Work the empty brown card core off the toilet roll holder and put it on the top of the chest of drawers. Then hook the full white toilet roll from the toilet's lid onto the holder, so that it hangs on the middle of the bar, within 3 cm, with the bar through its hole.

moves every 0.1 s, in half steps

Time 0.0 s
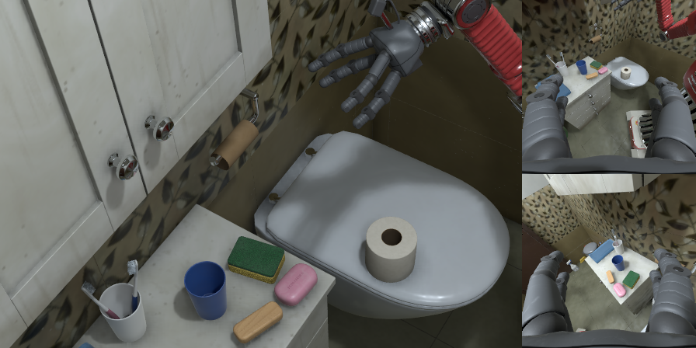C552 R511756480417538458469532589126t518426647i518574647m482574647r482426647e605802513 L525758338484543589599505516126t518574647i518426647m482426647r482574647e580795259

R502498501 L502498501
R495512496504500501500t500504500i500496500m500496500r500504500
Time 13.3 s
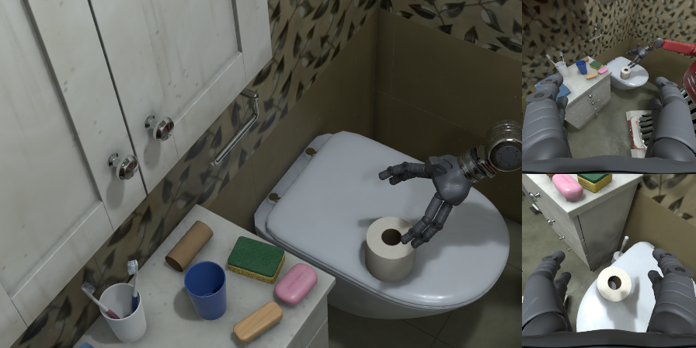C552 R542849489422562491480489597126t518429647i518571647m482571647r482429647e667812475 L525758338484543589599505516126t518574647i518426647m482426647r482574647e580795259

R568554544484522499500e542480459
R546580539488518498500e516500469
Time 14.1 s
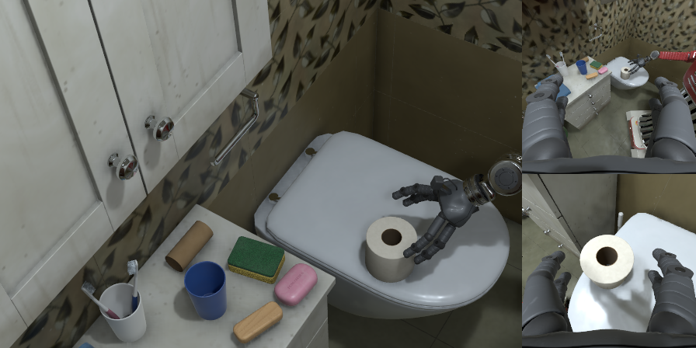C552 R548878497422563496494500600126t518429647i518571647m482571647r482429647e666816470 L525758338484543589599505516126t518574647i518426647m482426647r482574647e580795259

hold
hold
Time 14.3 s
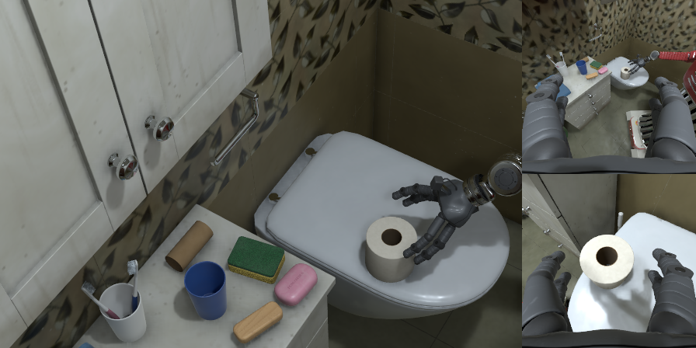C552 R548878497422563496494500600126t518429647i518571647m482571647r482429647e666816470 L525758338484543589599505516126t518574647i518426647m482426647r482574647e580795259

R490520497t500504500i500498500m500497500r500503500
R480544496t500502501i500498501m500497501r500502501
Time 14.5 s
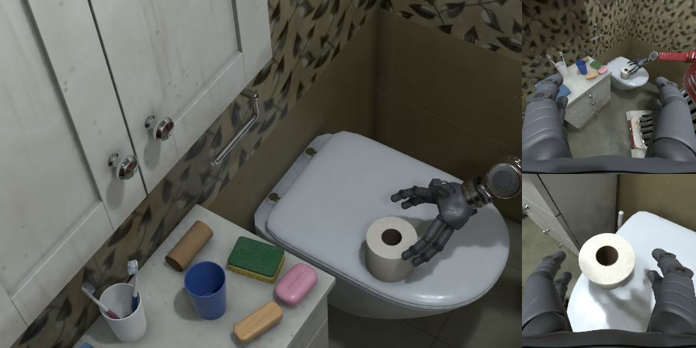C552 R547881497422563496494500600123t518431647i518570647m482569647r482431647e665817470 L525758338484543589599505516126t518574647i518426647m482426647r482574647e580795259

R474558496t500506501i500492502m500492502r500508502
R472564496t500502500i500498500m500498500r500502500
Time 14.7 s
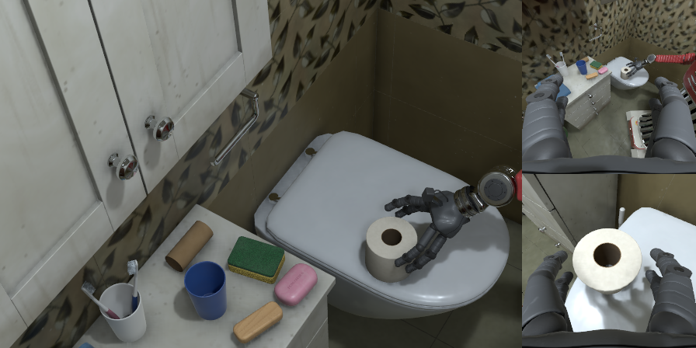C552 R544888497422563496494500600117t518433648i518566648m482565648r482434648e661820470 L525758338484543589599505516126t518574647i518426647m482426647r482574647e580795259

R476556495i500499500m500498500r500502500
R480544496501498498500t500504501i500494501m500493501r500507501
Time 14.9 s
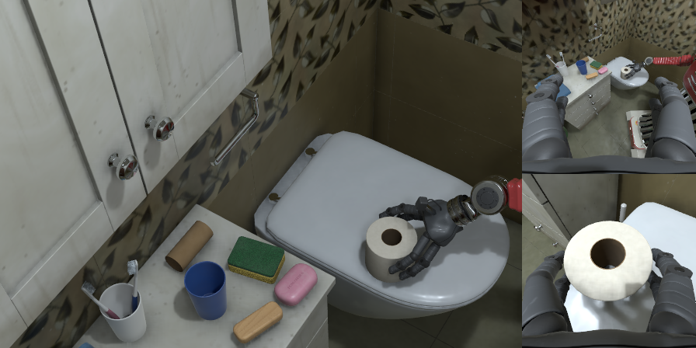C552 R541894496422563495494500600117t518434647i518566648m482565647r482435648e657823470 L525758338484543589599505516126t518574647i518426647m482426647r482574647e580795259

R490522499t500499499i500502499m500502499r500498499
R498506499500500500500i500502499r500497499
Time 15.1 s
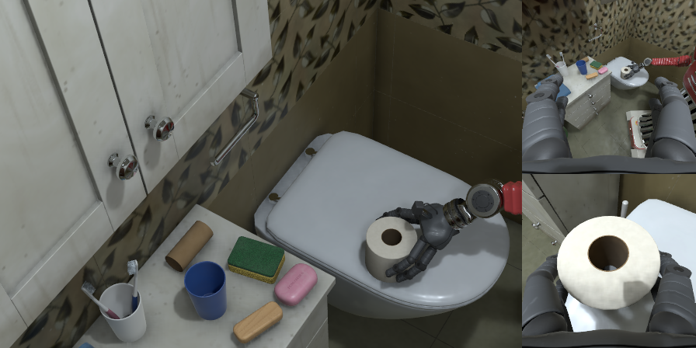C552 R540896496423563495493500600114t518435647i518565648m482564648r482436648e655824471 L525758338484543589599505516126t518574647i518426647m482426647r482574647e580795259

R502498501
Rt500499500
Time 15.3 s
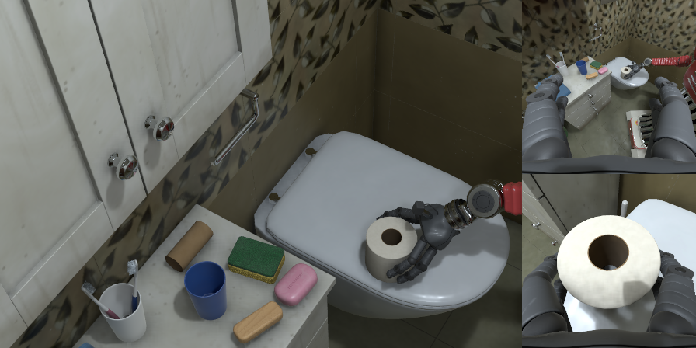C552 R540896496423563495494500600118t518433646i518567647m482567647r482434647e655824470 L525758338484543589599505516126t518574647i518426647m482426647r482574647e580795259

Rt500503500i500500499m500499499r500501499
Rt500507500i500496499m500495500r500505499
Rt500510500i500493500m500492500r500508500
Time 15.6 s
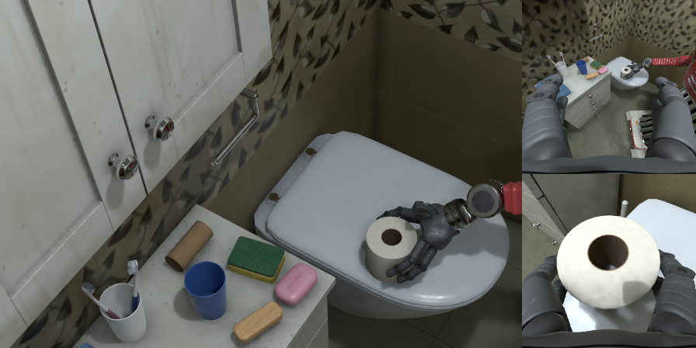C552 R540896496423563495494500600116t518435647i518566647m482566646r482435647e655824470 L525758338484543589599505516126t518574647i518426647m482426647r482574647e580795259

Rt500510500i500491500m500490500r500509500
Rt500508500i500490500m500489500r500510500
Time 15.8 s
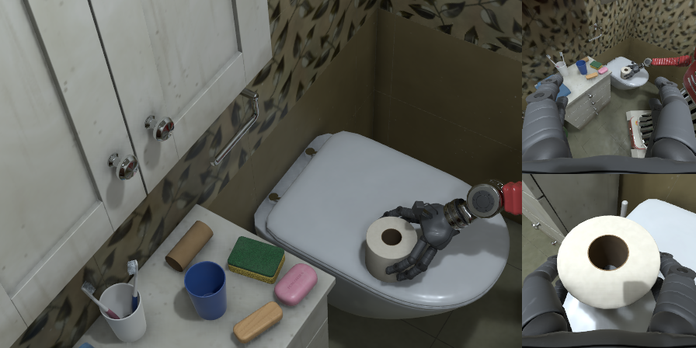C552 R540896496423563495494500600102t518443646i518560647m482559646r482441646e655824470 L525758338484543589599505516126t518574647i518426647m482426647r482574647e580795259

Rt500493500i500489500m500499500r500511500
Rt500496501i500499501m500496501r500502501
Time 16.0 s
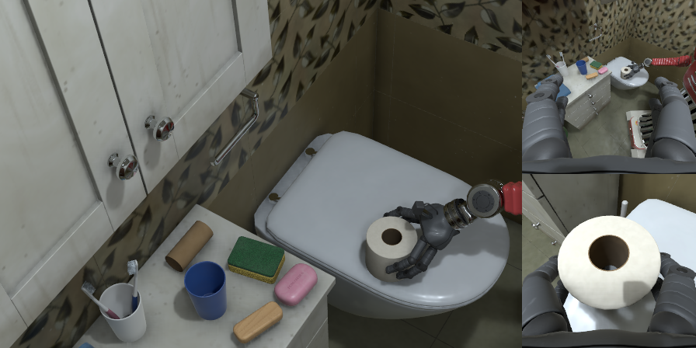C552 R540896496423563495494500600098t518443646i518557646m482558646r482444646e655824470 L525758338484543589599505516126t518574647i518426647m482426647r482574647e580795259

Rt500502501i500495501m500491501r500507501
Rt500508501i500488501m500485501r500513501
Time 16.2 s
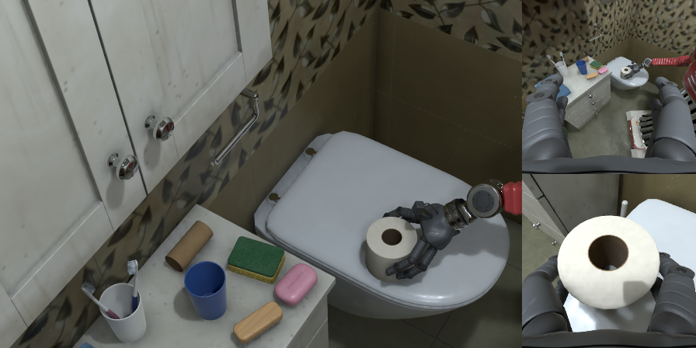C552 R540896496423563495494500600101t518440647i518556647m482557646r482444647e655824470 L525758338484543589599505516126t518574647i518426647m482426647r482574647e580795259

hold
hold
Ri500491501m500489501r500514501
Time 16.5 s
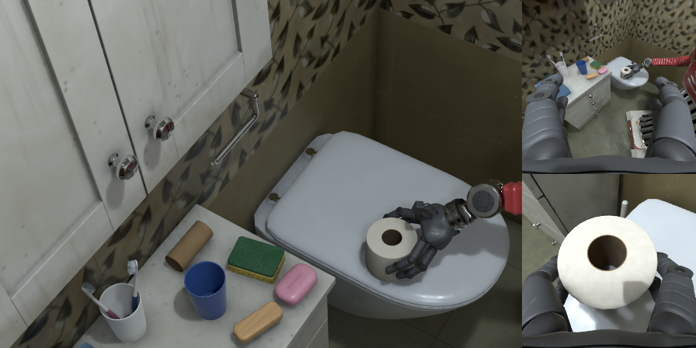C552 R540896496423563495494500600094t518443647i518553647m482554647r482445647e655824470 L525758338484543589599505516126t518574647i518426647m482426647r482574647e580795259

Ri500492501
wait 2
R500472500r500512501
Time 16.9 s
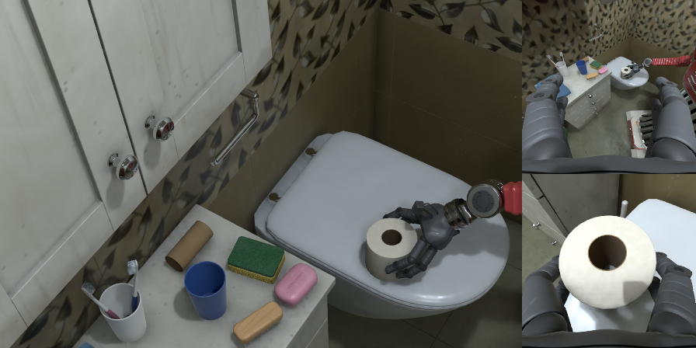C552 R540896496423563495494500600093t518444647i518552647m482554647r482446647e655824470 L525758338484543589599505516126t518574647i518426647m482426647r482574647e580795259

R498442499
R489414495505500497500
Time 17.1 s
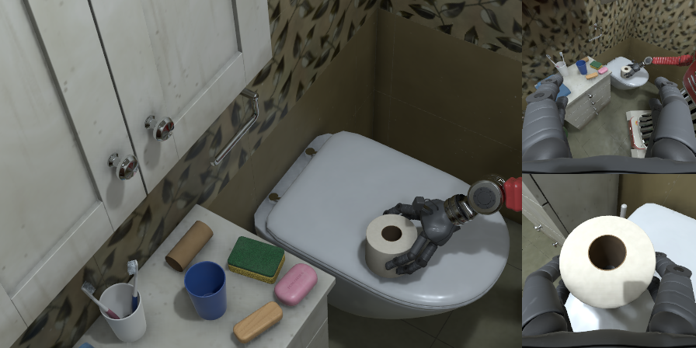C552 R540891496423563495494500600093t518444647i518552647m482553647r482446647e657823470 L525758338484543589599505516126t518574647i518426647m482426647r482574647e580795259

R478398489512502495500e508508469
R462398482521504494500e483530453
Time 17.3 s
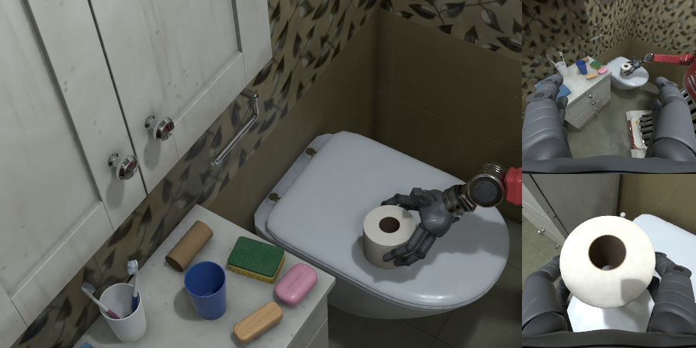C552 R539883495424564497494497600092t518444648i518552648m482553647r482446647e658823468 L525758338484543589599505516126t518574647i518426647m482426647r482574647e580794259

R448406480526506491500
R440410477531508489500
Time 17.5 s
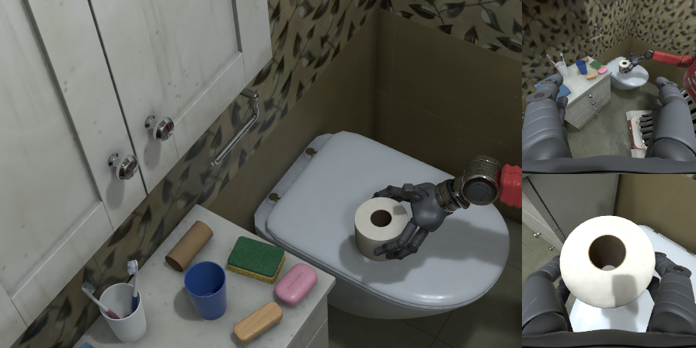C552 R533870493426567506496487599092t518444648i518552648m482553647r482447647e654828462 L525758338484543589599505516126t518574647i518426647m482426647r482574647e580795259

R434408475533508487500
R431408472536510486500
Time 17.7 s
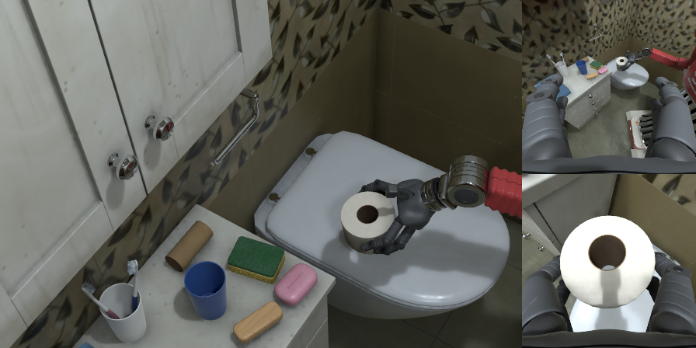C552 R526861490430569516498475597092t518444648i518552648m482553647r482447647e645834459 L525758338484543589599505516126t518574647i518426647m482426647r482574647e580795259

R432412475536510486500
R430414474536508486500
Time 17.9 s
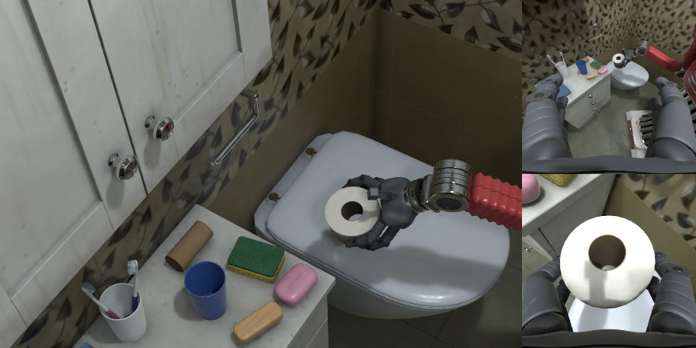C552 R519852488434570528500463593091t518444648i518551648m482553647r482447647e634838457 L525758338484543589599505516126t518574647i518426647m482426647r482574647e580795259

R429416474536508486500
R431426472536508486500
